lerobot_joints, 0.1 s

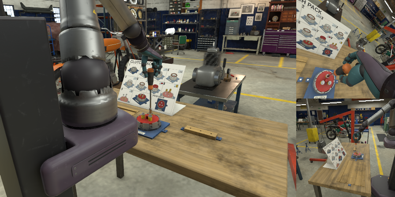R joints -57 25 -37 108 -20 23 57, 529 170 264, 0 1 -100, 97 -23 0, 38, tips 15 20 124, 24 73 125, 6 74 126, -10 40 66, -21 39 60. Torso joints 797. Base. Camera -222 -419 489, 73 59 -34, 63 -78 0
{"j1.pos": -56.9, "j2.pos": 25.1, "j3.pos": -36.8, "j4.pos": 108.3, "j5.pos": -20.1, "j6.pos": 22.8, "j7.pos": 56.7, "grip.pos": 39, "thumb_x.pos": 14.6, "thumb_y.pos": 20.4, "thumb_z.pos": 124.0, "index_x.pos": 24.0, "index_y.pos": 72.9, "index_z.pos": 125.1, "middle_x.pos": 6.4, "middle_y.pos": 73.5, "middle_z.pos": 125.6, "ring_x.pos": -9.9, "ring_y.pos": 40.1, "ring_z.pos": 65.7, "little_x.pos": -21.1, "little_y.pos": 39.0, "little_z.pos": 59.7, "t1.pos": 796.8, "forward.pos": 0.0, "left.pos": 0.0, "turn_left.pos": 0.0}

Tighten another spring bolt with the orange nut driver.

{"j1.pos": -56.7, "j2.pos": 24.9, "j3.pos": -36.8, "j4.pos": 108.4, "j5.pos": -20.1, "j6.pos": 22.7, "j7.pos": 56.5, "grip.pos": 39, "thumb_x.pos": 14.4, "thumb_y.pos": 20.1, "thumb_z.pos": 124.0, "index_x.pos": 24.0, "index_y.pos": 72.9, "index_z.pos": 124.9, "middle_x.pos": 6.4, "middle_y.pos": 73.5, "middle_z.pos": 125.6, "ring_x.pos": -10.0, "ring_y.pos": 40.3, "ring_z.pos": 65.3, "little_x.pos": -21.3, "little_y.pos": 39.7, "little_z.pos": 59.0, "t1.pos": 796.8, "forward.pos": 0.0, "left.pos": 0.0, "turn_left.pos": 0.0}
